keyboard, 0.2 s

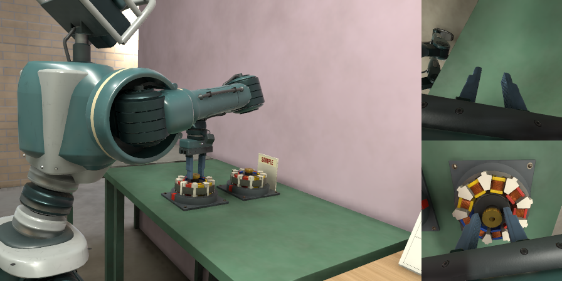R -36 297 1126, 2 100 -1, -71 1 -70, 39. L -249 255 1325, 0 100 0, 57 0 82, 35. Base. Camera 1206, 1 16 99, 100 -5 0

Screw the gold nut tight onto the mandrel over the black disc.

R> q23
